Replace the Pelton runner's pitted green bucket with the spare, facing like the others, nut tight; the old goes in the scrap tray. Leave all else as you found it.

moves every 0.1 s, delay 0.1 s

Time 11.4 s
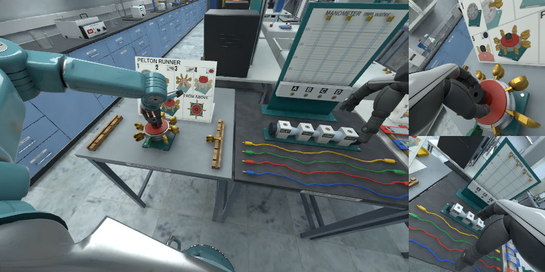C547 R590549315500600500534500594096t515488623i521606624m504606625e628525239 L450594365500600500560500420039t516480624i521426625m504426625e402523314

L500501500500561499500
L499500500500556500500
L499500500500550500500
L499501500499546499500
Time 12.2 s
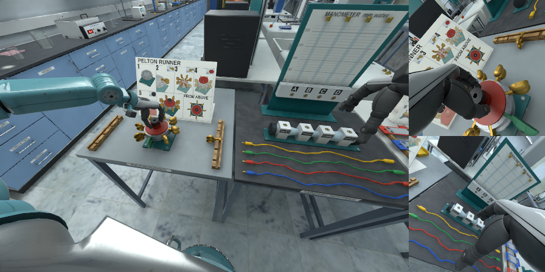C547 R590549315500600500534500594096t515488623i521606624m504606625e628525239 L450595365499600500432499427039t516480624i521426625m504426625e384530297

L499500501500538500500
L499500501500539500500
L500500500500543500500
L501500500500548499500
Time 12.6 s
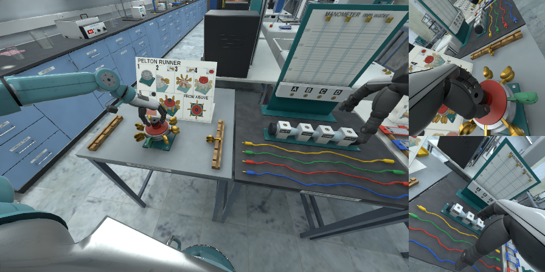C547 R590549315500600500534500594096t515488623i521606624m504606625e628525240 L449595365499600500403499475039t516480624i521426625m504426625e389531303

L501500500500553499500
L501500500500558500500
L501500500500561501500
L501500500500563501500e560503535
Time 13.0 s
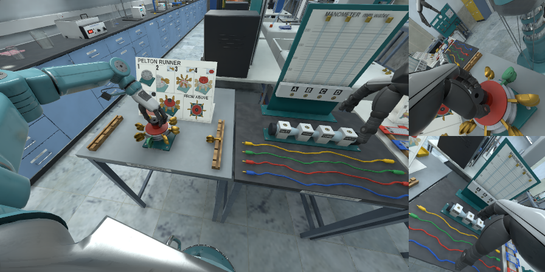C547 R590549315500600500534500594096t515488623i521606624m504606625e628525239 L449595365501600501410500544039t516480624i521426625m504426625e400533313

L500500500499563501500
L500499500500562501500
L500500500500557502500t500496500i500504500m500503500e543498512
L499500500500544502500t500495500i500505500m500504500
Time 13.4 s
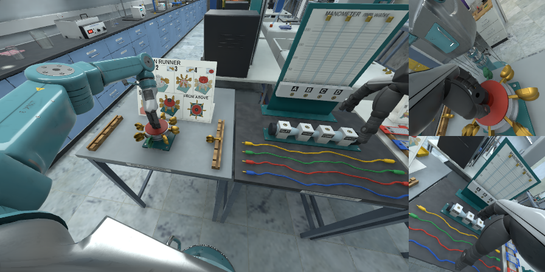C547 R590549315500600500534500594096t515488623i521606624m504606625e628524239 L450594365502600500477500597039t516481624i521426625m504426625e423535325

L499499501500529502500t499500500m500504500
L499499501501514502500t499501500m500504500
Li500499500m500504500
Lt500499500i500501500m500499500
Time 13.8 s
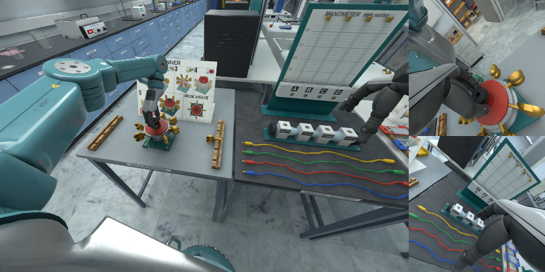C547 R590549315500600500534500594096t515488623i521606624m504606625e628525240 L450594365500600500513500599034t515480624i521429626m504432625e431533327

Lt500492499i500505499m500500499
L500501500500500500500t501486497i500509498m500502499
Lt501485497i500511498m500504499
L500500500500493500500t501489498i500509498
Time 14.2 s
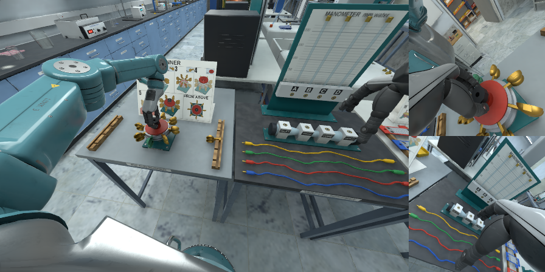C547 R590549315500600500534500594096t515488623i521606624m504606625e628525239 L450594365500600500513500599029t515476624i521431625m504433624e431534327

L500500500500470500500t501488498i499510498
L499500500500449500500e472501492
L499500500500440500500
L500500499500438500500t502486497i499510498m500503500
